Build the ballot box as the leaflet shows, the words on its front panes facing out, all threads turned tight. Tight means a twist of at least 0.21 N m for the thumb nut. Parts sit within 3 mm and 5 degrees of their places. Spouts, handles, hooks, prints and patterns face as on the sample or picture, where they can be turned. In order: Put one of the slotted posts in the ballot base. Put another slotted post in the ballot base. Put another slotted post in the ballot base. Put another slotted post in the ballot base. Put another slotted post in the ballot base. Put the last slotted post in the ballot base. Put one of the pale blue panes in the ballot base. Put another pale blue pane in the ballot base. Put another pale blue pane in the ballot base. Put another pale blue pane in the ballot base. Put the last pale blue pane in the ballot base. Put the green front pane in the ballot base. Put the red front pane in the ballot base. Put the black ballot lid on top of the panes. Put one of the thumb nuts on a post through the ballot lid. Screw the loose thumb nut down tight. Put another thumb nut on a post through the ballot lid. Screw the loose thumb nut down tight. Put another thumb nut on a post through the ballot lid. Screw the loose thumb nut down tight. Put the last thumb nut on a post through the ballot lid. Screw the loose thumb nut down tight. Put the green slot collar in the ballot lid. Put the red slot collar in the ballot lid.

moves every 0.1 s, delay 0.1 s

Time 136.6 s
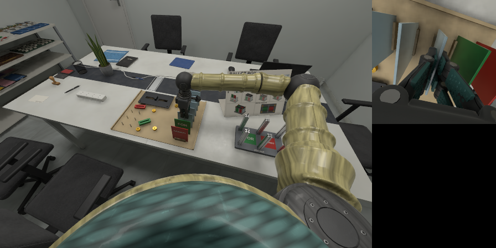C551 R499648389500600500471500404003e616584363 E485551

R500492500
R500491500e500498500
R500489500e500498500
R500487499e500497500
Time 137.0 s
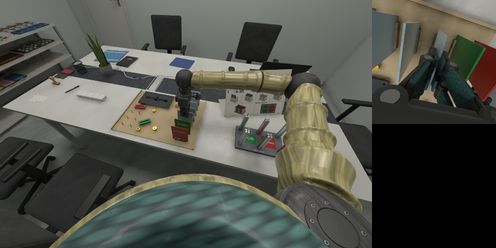C551 R499644389500600500471500404003e616582363 E485551

R499478500e499491501
R499466500e500484501
R500455500e499480501
R500448500
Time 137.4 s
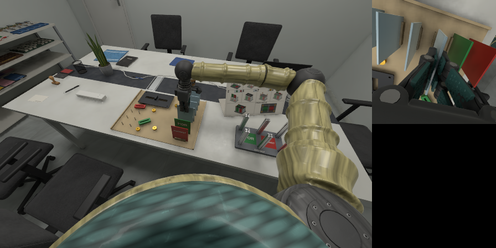C551 R499630389500600501471501404003e617576363 E485551

R504448499e501478499
R509449498e506481496
R519453497e513480491
R530459496e522483485
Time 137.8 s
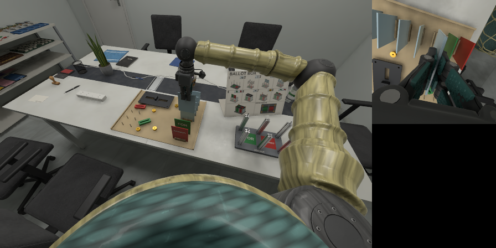C551 R504608388500600501471500404003e620567361 E485551

R541469494e532491478
R547481492e540498472
R551491492e541500468
R552497492e541502465
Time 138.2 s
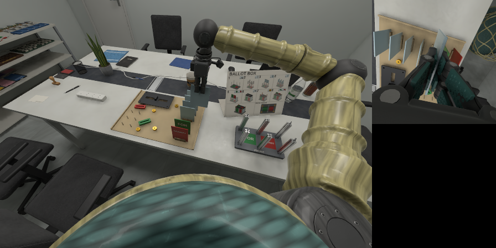C551 R524599385499600501471500404003e636565349 E485551

R552500492e540505463
R552500491e540506460
R552500492e537505459
R552500491e534506458
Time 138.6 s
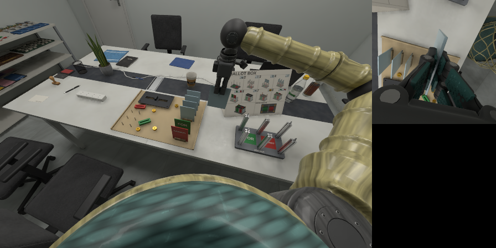C551 R544598382499600501471501404003e650566336 E485551

R552500492
R552500492
R553499491
R552499491
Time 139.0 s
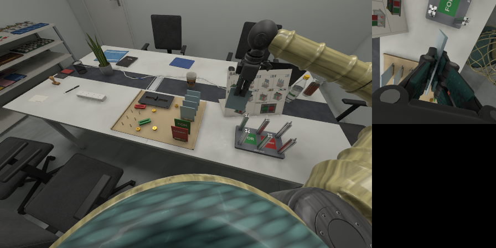C551 R571598377499600501471500404003e667569311 E485551

R552499492
R552499492500499499500
R551500492
R551500492
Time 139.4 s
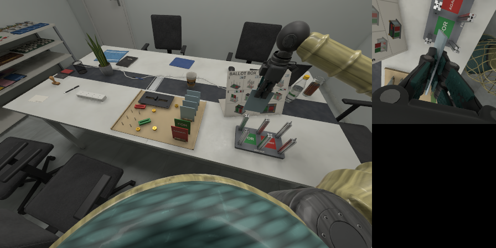C551 R594599374500600501472500404003e676572291 E485551

R552499492
R551499492500500500500
R548500492
R544501493
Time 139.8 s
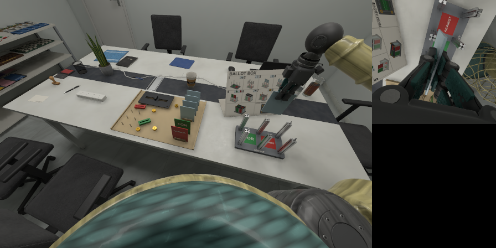C551 R617599370499600500472500404003e680575274 E485551

R534507495
R523513497
R511515498
R503512498e502492491
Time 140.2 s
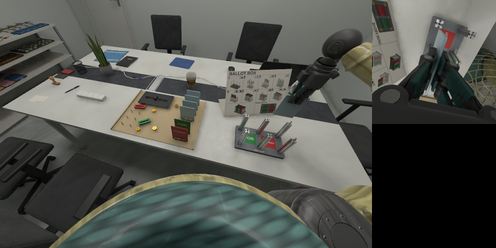C551 R628604368500600500472500404003e681577265 E485551

R499506499e501491495
R497501499
hold
hold
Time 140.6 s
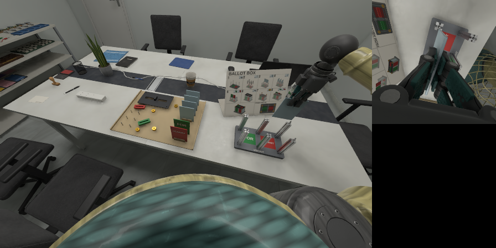C551 R627606368500600500472500404003e680575264 E485551

hold
hold
R498499499
R497499500
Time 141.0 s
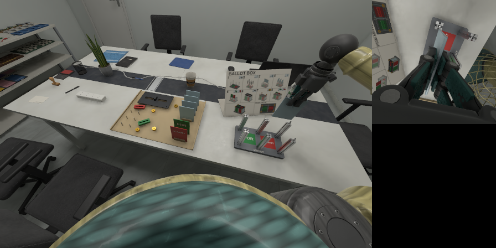C551 R627606368500600500472500404003e680575264 E485551

hold
R499500500
hold
hold
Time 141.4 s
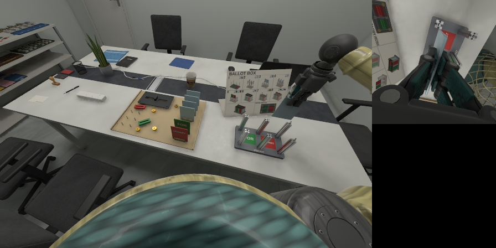C551 R627606368500600500472500404003e681575264 E485551

R501506500
R502513500
R502516500
R500515500
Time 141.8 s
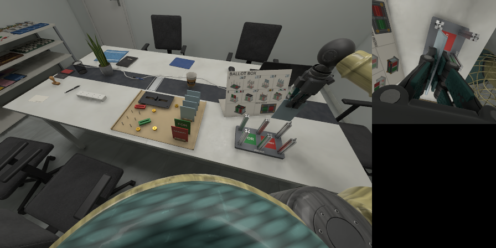C551 R628610368500600500472500404003e682575263 E485551

R499512500501500500500
R499509499
R498504499
hold
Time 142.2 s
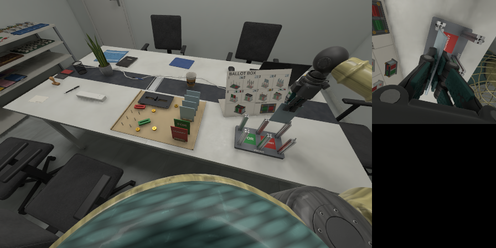C551 R628615368500600501472501404003e681576262 E485551

hold
hold
R498504499
R499510499
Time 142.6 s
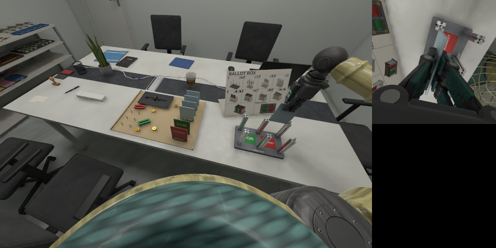C551 R627616368500600501472501404003e680576262 E485551

R499519500
R499525500
R500528499
R501528499
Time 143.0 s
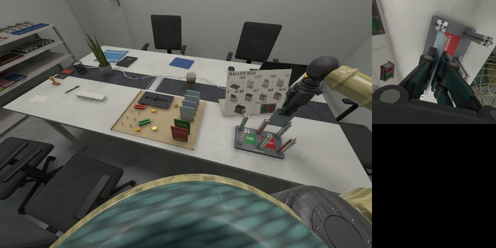C551 R628626368500600501472501404003e682576261 E485551

R501528500
R500528500
R500527500
R500525500
